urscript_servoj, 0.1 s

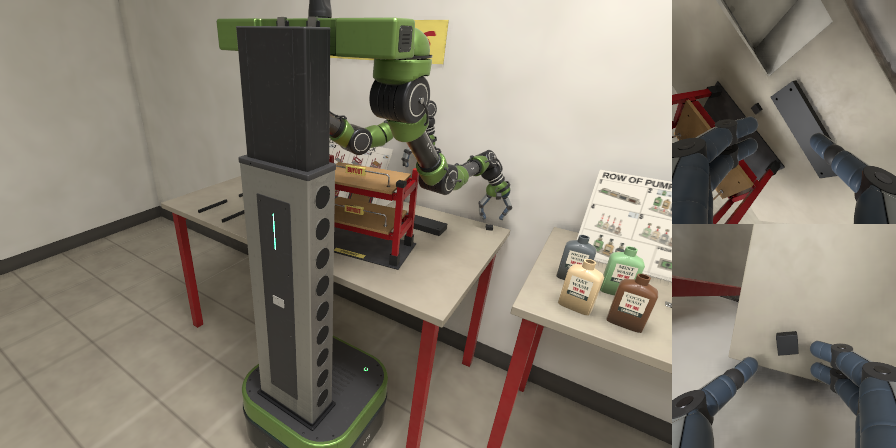R joints 9 37 56 -35 -73 -116, 703 -377 802, 0 0 -100, -38 93 0, 50, tips 0 -34 145, 12 33 146, -12 33 146. L joints -24 50 61 8 -98 167, 636 -32 963, -38 23 -90, 67 -60 -44, 51, tips 0 34 145, 12 -34 147, -12 -33 147. Torso joints 582. Base. Camera -874 -706 1477, 73 52 -44, 58 -81 1
servoj([0.1499, 0.6428, 0.9848, -0.6163, -1.2784, -2.0310]) # right
rq_move(153) # right
set_thumb([0.000, -0.034, 0.145]) # right
set_index([0.012, 0.033, 0.146]) # right
set_middle([-0.012, 0.033, 0.146]) # right
servoj([-0.4160, 0.8704, 1.0607, 0.1354, -1.7114, 2.9109]) # left
rq_move(153) # left
set_thumb([0.000, 0.034, 0.145]) # left
set_index([0.012, -0.034, 0.147]) # left
set_middle([-0.012, -0.033, 0.147]) # left
set_torso([0.582])
set_base([0.000, 0.000, 0.0000])

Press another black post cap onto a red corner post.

servoj([0.1450, 0.6418, 0.9153, -0.6313, -1.2243, -1.9834]) # right
rq_move(173) # right
set_thumb([0.000, -0.029, 0.145]) # right
set_index([0.012, 0.029, 0.146]) # right
set_middle([-0.012, 0.028, 0.146]) # right
rq_move(152) # left
set_middle([-0.012, -0.034, 0.147]) # left
set_base([0.000, 0.000, 0.0001])
